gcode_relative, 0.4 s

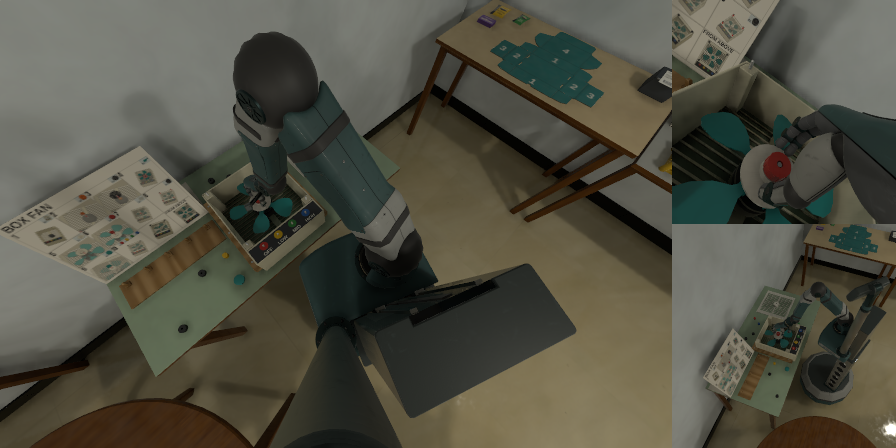R 454 275 846, -5 15 -99, 94 34 0, 48, tips 15 16 124, 24 79 126, 6 78 126. Base. Camera -8 152 1573, 34 -13 -93, -37 -93 0

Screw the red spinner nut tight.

G91 G1 X-0.6 Y0.3 Z0.6 A-4.9 B-1.5 C7.3 S46.2
M100 (middle) 0.3 -0.9 0.0
